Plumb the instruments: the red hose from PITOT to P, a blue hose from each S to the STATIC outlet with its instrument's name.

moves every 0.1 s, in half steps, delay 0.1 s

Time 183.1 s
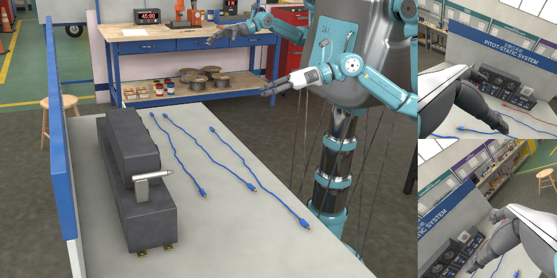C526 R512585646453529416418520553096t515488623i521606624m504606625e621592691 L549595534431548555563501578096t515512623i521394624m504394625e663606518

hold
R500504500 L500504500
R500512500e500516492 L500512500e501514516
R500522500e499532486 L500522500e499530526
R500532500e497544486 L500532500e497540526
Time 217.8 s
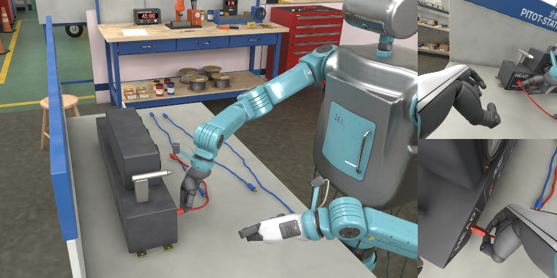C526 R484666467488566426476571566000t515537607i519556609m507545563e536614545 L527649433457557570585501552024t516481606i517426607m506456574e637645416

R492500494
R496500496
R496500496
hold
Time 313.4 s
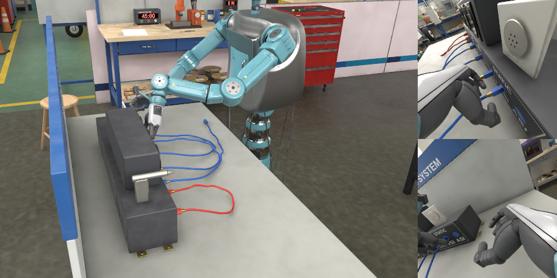C526 R430660637512531406401500488025t516519606i516574607m507544574e473636752 L440667583460592494464491593024t516480607i516426607m506456571e522627610

L504498500
L508492502500502500500
L514484503500504500500i500499501
L520476505500508500500
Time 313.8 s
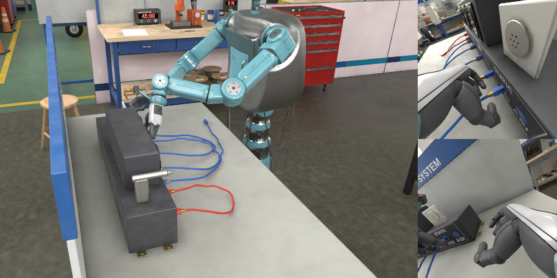C526 R430660637512531406401500488025t516519606i516574607m507544574e473636752 L441665583460592494465491593024t516480607i516426607m506456574e524628609

L532464511500516498500
L541454516498526498500
L545460526498532500500
L548470534500536500500
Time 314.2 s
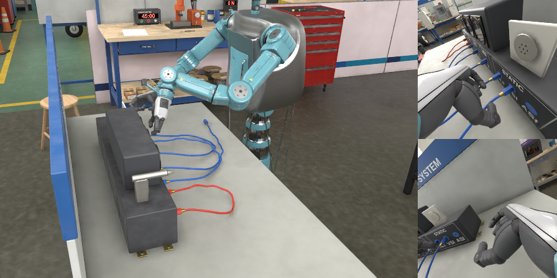C526 R430660637512531406401500488025t516519606i516574607m507544574e473636752 L448657586460592498479493597024t516480607i516425608m506456574e534630602

L548482542500538498500e558506463
L546490548498538498500e555504468
L544496552498538500500
L544498552500538500500
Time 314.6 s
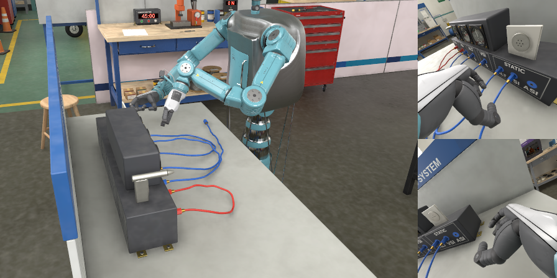C526 R430660637512531406401500488025t516519606i516574607m507544574e473636752 L457654595461592507503494600024t516480607i516425608m506456574e543631596

L544496550500538500500
L544496552500538500500
L544496552500538500500
L544496550498538500500
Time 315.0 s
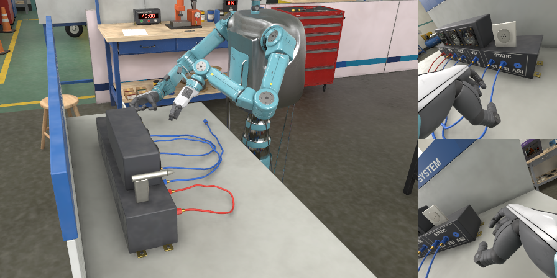C526 R430660637512531406401500488025t516519606i516574607m507544574e473636752 L467653606464592516530495595024t516480607i516425608m506456574e554632592

L544500550498538500500e545484480
L542504552500538500500e543482480
L540510552500538500500
L538516552500536500500
